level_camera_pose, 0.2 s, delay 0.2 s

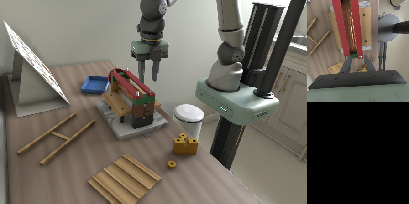R 7 305 679, 0 100 -1, 87 0 49, 38. Base. Camera 506, 4 50 86, 100 -8 0
R502576420500600499587500549038 B500500500

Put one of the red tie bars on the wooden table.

R493579437500600500586500551038
